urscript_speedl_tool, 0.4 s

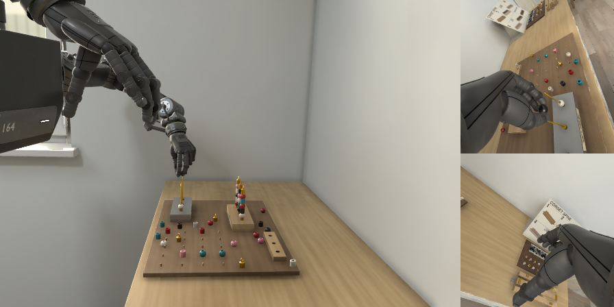R -137 38 417, 0 100 0, 100 0 -9, 81, tips 13 -10 103, 18 89 104, 3 90 105, -11 90 102, -24 88 86. L -144 271 1051, 0 100 -1, -54 0 84, 10, tips 13 -27 105, 20 -49 106, 5 -48 105, -8 -35 51, -18 -34 46. Base. Camera 416, 1 20 98, 100 -3 0

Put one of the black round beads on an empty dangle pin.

speedl(in_tool([0.001, 0.000, 0.000, 0.00, 0.00, 0.00]), a=5) # right
rq_move(0) # right
set_thumb([0.000, 0.000, 0.000]) # right
set_index([0.000, 0.000, 0.000]) # right
set_middle([0.000, 0.000, 0.000]) # right
set_ring([0.000, 0.000, 0.000]) # right
set_little([0.000, 0.000, 0.000]) # right
speedl(in_tool([-0.011, 0.005, -0.002, 0.01, 0.00, -0.03]), a=5) # left
rq_move(255) # left
set_thumb([0.000, 0.000, 0.000]) # left
set_index([0.000, 0.000, 0.000]) # left
set_middle([0.000, 0.000, 0.000]) # left
set_ring([0.000, 0.000, 0.000]) # left
set_little([0.000, 0.000, 0.000]) # left
set_base([0.000, 0.000, 0.000])
